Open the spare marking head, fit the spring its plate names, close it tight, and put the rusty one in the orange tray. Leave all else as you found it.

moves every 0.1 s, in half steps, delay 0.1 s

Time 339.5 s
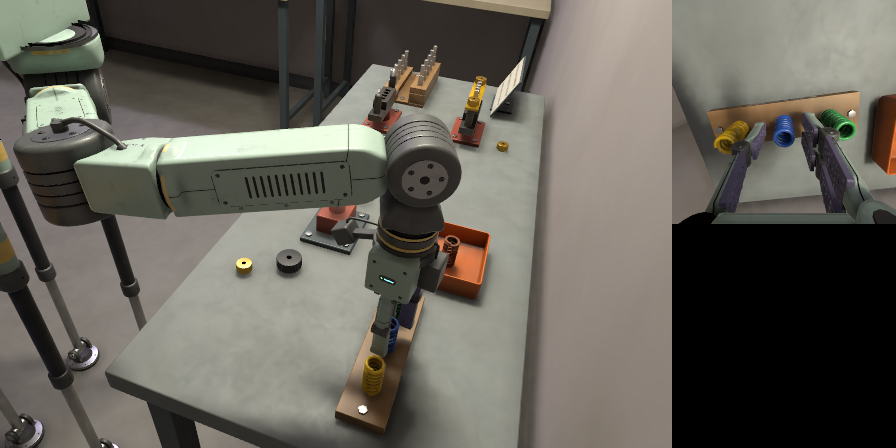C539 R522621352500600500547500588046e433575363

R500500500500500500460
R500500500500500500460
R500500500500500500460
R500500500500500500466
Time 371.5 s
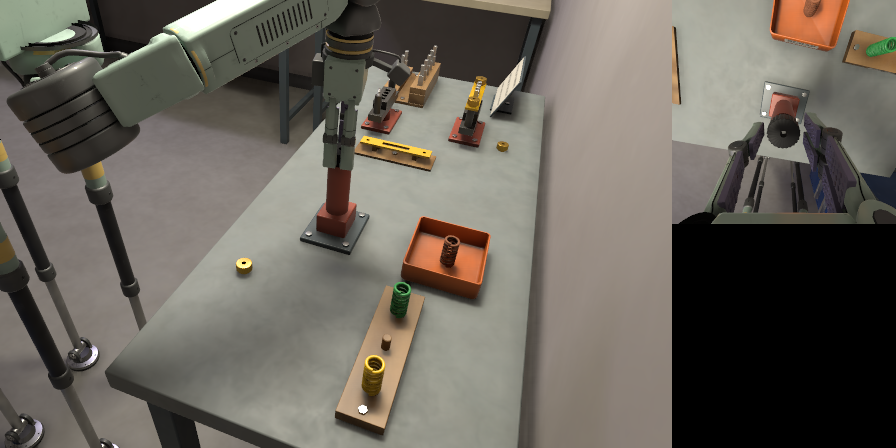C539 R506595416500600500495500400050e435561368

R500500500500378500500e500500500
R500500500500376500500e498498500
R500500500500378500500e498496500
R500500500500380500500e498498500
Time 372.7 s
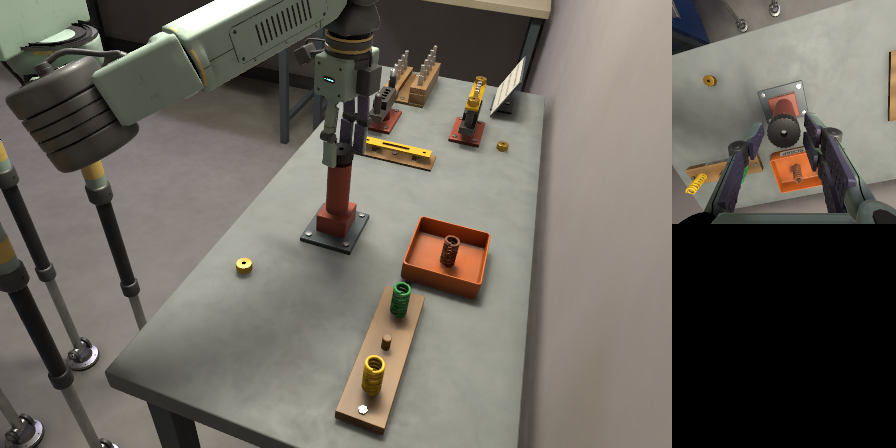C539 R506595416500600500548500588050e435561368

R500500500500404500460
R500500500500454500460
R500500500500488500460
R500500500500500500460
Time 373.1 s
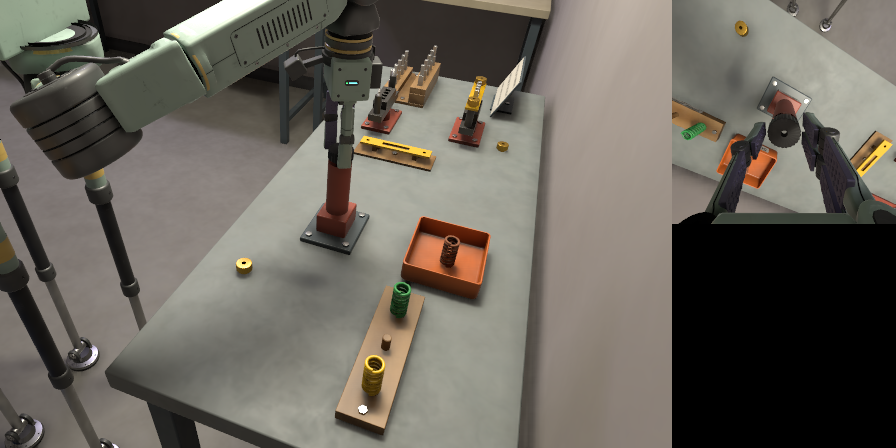C539 R506595416500600500484500599043e436563367

R500500500500500500490
R500500500500500500490
R500500500500500500490
hold
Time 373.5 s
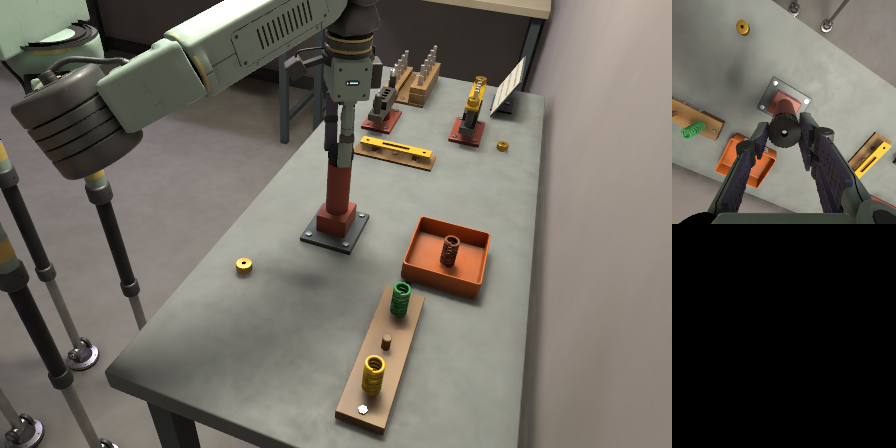C539 R506595416500600500484500599038e436563367

R500500500500528500500
R500500500500574500500e486470505
R500500500500608500500
R500500500500620500500
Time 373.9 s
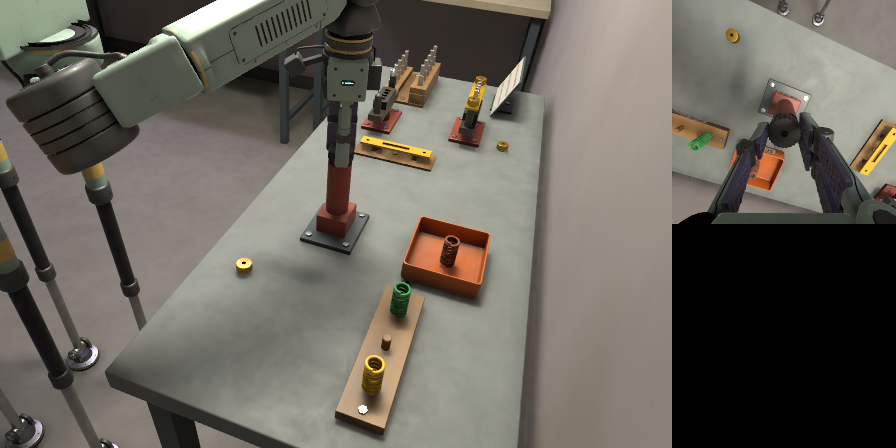C539 R506595416500600500508500600038e434560368

R500500500500620500500
R502500500500624500500e491478507
R502500500500624500500e496490504
R502500500500624500500e500498502
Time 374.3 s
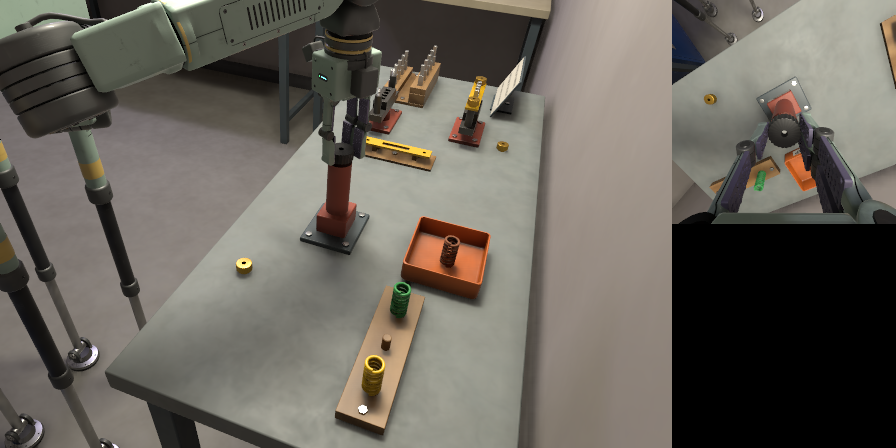C539 R506595416500600500582500557038e431553370

R502500500500620500500e500502500
R502500500500620500500e500498500
R502500500500622500500e500502498
R502500500500622500500e498498500
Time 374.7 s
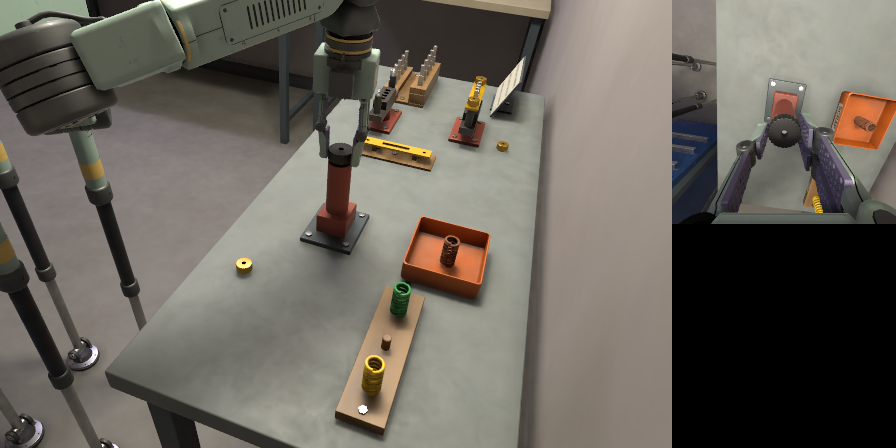C539 R506595416500600500595500470038e431552370

R502500500500622500500e502504500
R502500500500622500500e500502500
R502500498500622500500e500500500
R502500498500622500500e500502498
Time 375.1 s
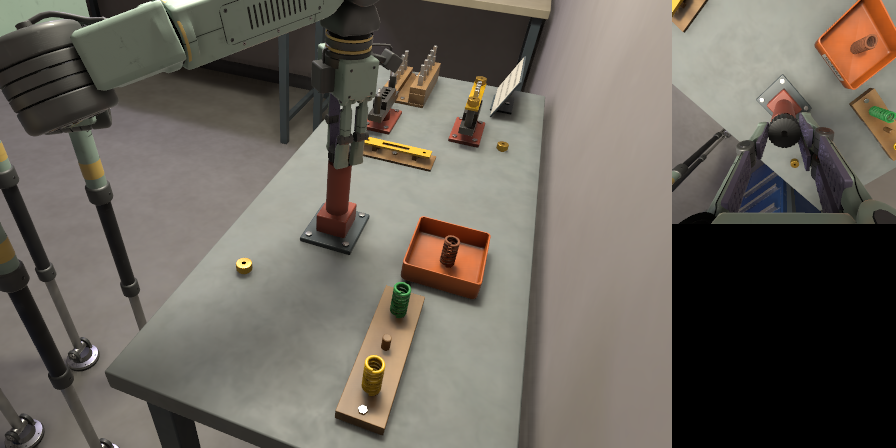C539 R506595417500600500536500407038e431552370

R502500498500622500500e498498500
R502500498500622500500e502502500
R502500498500622500500e500500500
R502500498500620500500e502502500
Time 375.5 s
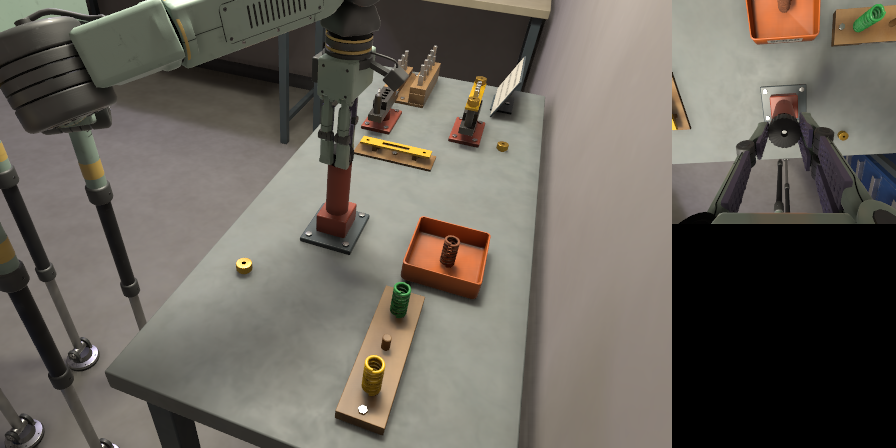C539 R506595417500600500449500414038e431552370

R500500498500622500500e502502500
R500500498500622500500e498498500
R500500498500622500500e502502500
R500500498500624500500e498494502
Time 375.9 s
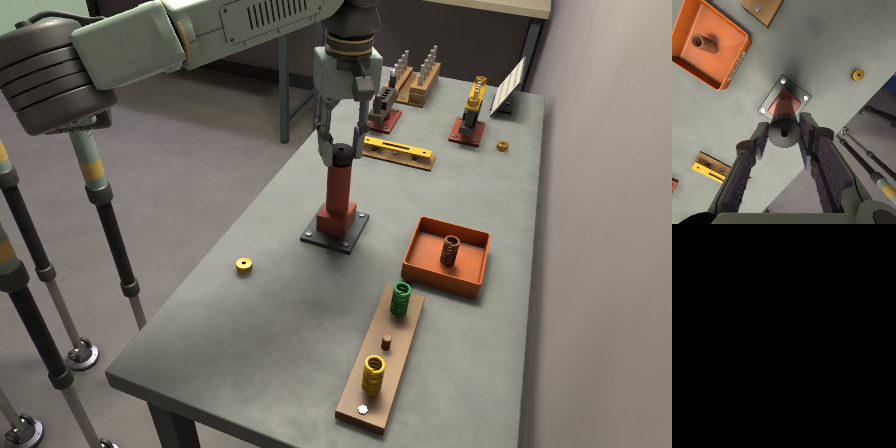C539 R506595417500600500401500485038e431552370

R500500498500594500500
R500500500500548500500
hold
hold
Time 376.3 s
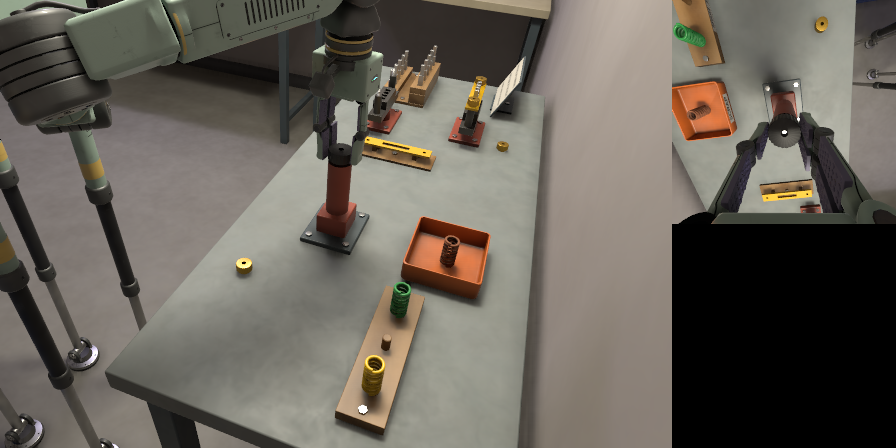C539 R506595416500600500413500549038e430550371

R500500500500500500512
hold
hold
hold
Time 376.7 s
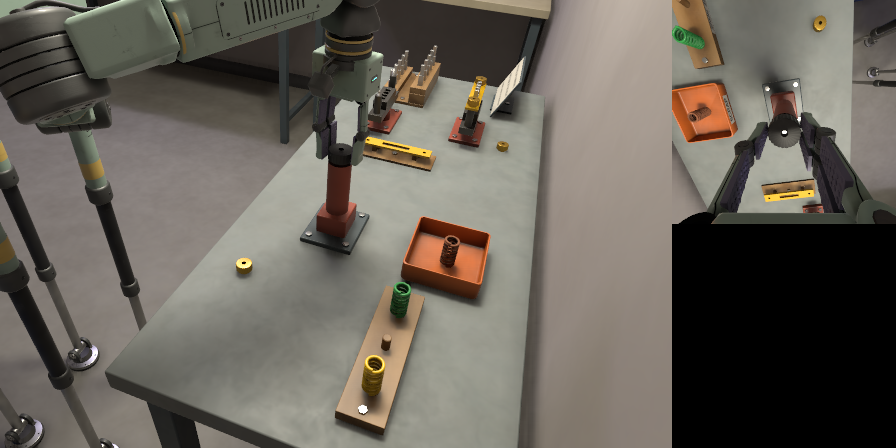C539 R506595416500600500413500549044e430550371

R500500500500492500500
R500500500500450500500
R500500500500406500500
R500500500500382500500e523546488
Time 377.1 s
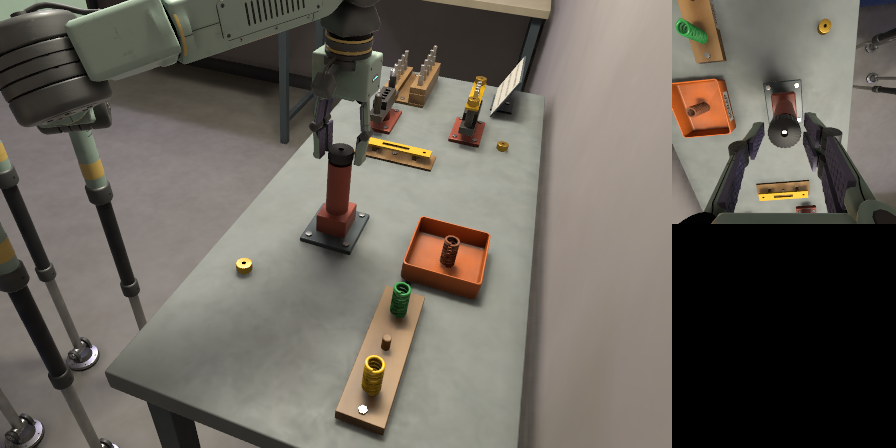C539 R506595416500600500407500536050e430551370

R500500500498380500500
R500500500498380500500
R500500500500380500500e510518497
R500502500500378500500e506512498
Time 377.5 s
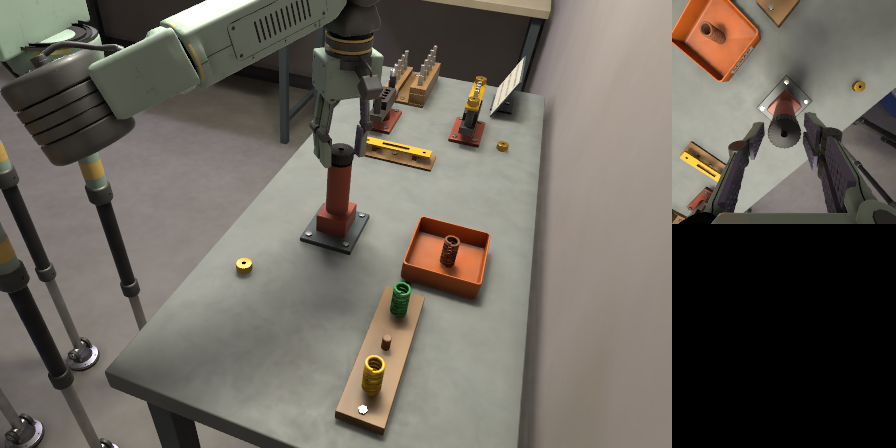C539 R506595416500600500413500451050e435560368

R500500500500380500500e498498500
R500500500500380500500e498498500
R500500500500376500500e494492501
R500500500500380500500
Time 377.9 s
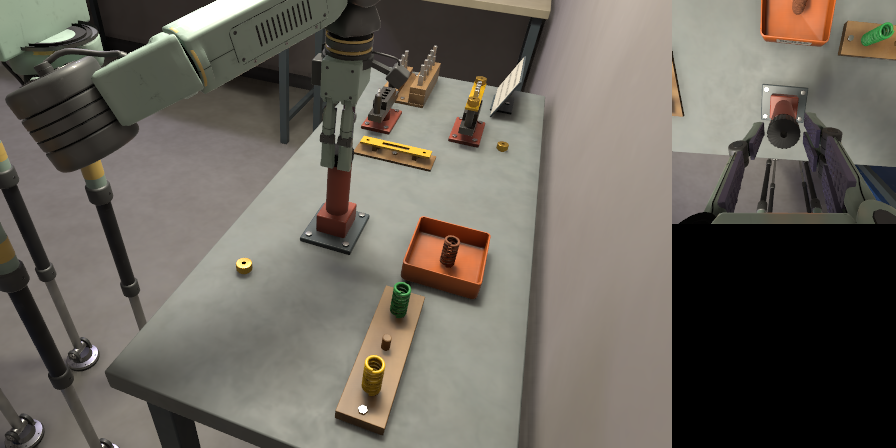C539 R506595416500600500484500401050e435561368

R500500500500378500500e500498500
R500500500500376500500e500500500
R500500500500376500500e498494502
R500500500500380500500e502504500
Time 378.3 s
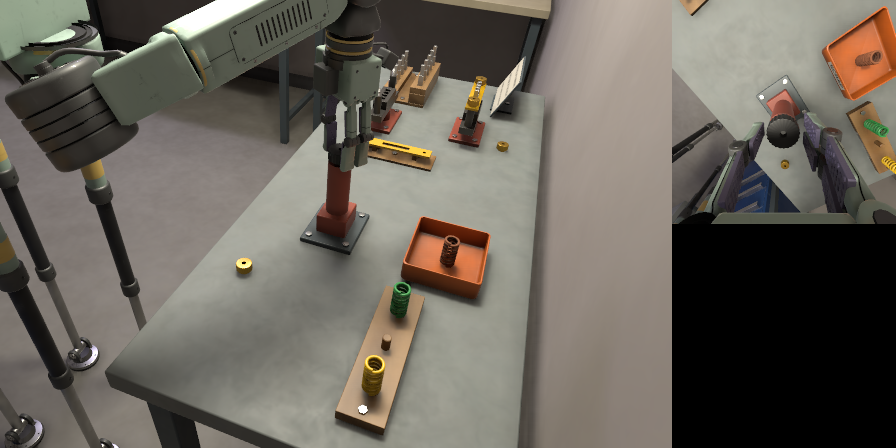C539 R506595416500600500568500426050e435561368

R500500500500380500500e500498500
R500500500500378500500e502504500
R500500500500378500500e498498500
R500500500500378500500e502504500
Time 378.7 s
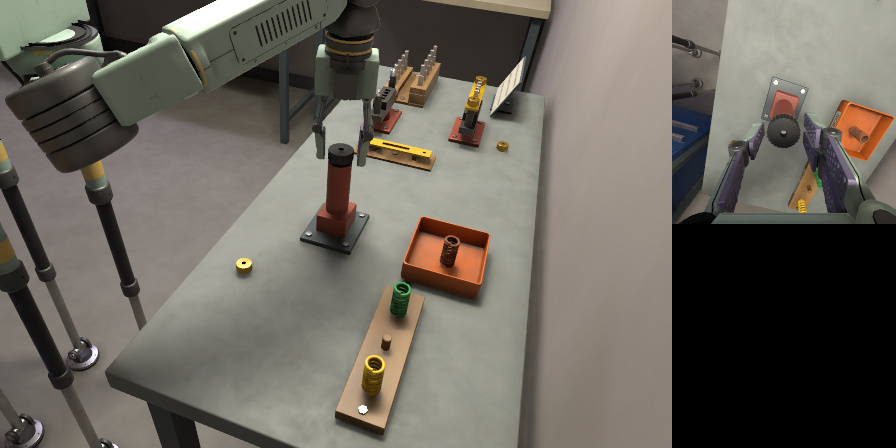C539 R506595416500600500600500507050e435561368

R500500500500376500500e498496500
R500500500500380500500e502504500
R500500500500380500500e500498500
R500500500500376500500
